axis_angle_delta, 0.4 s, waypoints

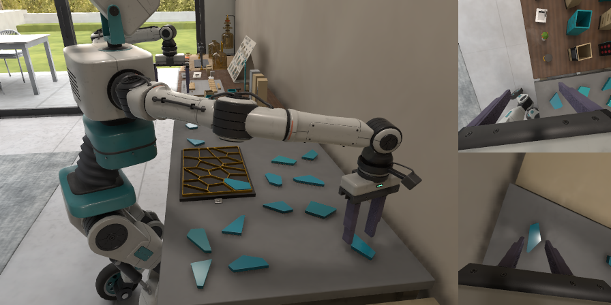R 407 -697 41, 0 0 -100, -98 18 0, 56. L 389 360 141, 0 0 -100, 90 -44 0, 128. Base. Camera -180 -1049 568, 47 76 -45, 85 -53 0

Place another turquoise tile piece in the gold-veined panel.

right position: 0.0 0.0 -2.1; rotation: -0.94 0.25 0.24 0.2
left position: 0.0 0.0 0.0
base: 0.0 0.0 0.0
